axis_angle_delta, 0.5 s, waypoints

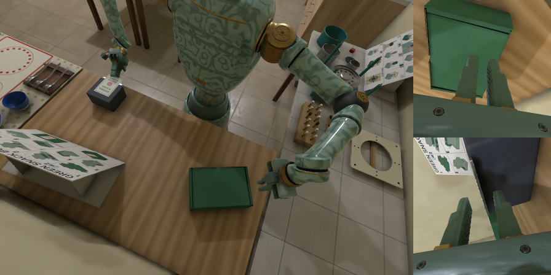R 354 -358 837, 85 51 -13, -13 -3 -99, 28. L 484 445 952, 14 -20 -97, 81 58 -1, 12. Base. Camera 747 296 1587, -44 -14 -89, -52 85 12

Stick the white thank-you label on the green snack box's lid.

right position: 0.3 0.1 -0.1; rotation: 0.37 0.44 -0.82 0.3; gripper: 2.3
left position: 0.0 0.0 0.0
base: 0.0 0.0 0.0
